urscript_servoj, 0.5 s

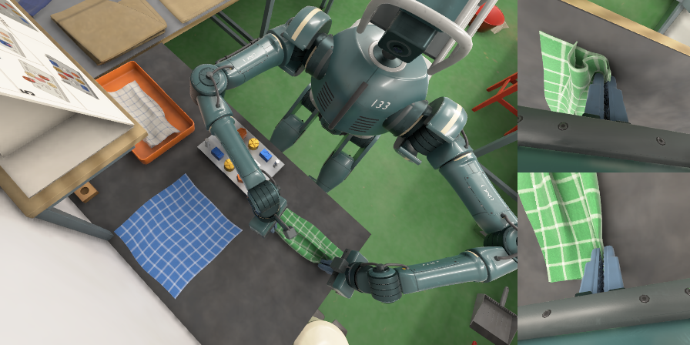R joints 91 16 -98 87 -79 65 -24, 466 46 16, -3 34 -94, 100 2 -3, 4. L joints 105 58 -116 102 -67 63 -53, 457 232 17, 0 -35 -94, 100 4 -2, 3. Torso joints 252. Base. Camera 672 -6 800, -37 -10 -92, -60 78 16
servoj([1.5853, 0.2868, -1.7018, 1.5110, -1.3833, 1.1314, -0.4127]) # right
rq_move(247) # right
servoj([1.8297, 1.0083, -2.0236, 1.7728, -1.1779, 1.0990, -0.9167]) # left
rq_move(248) # left
set_torso([0.252])
set_base([0.000, 0.000, 0.0000])

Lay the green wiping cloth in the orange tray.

servoj([1.6202, 0.2897, -1.6801, 1.5204, -1.3593, 1.1691, -0.4036]) # right
rq_move(245) # right
servoj([1.8663, 1.0205, -2.0026, 1.7880, -1.1702, 1.1441, -0.8985]) # left
rq_move(246) # left
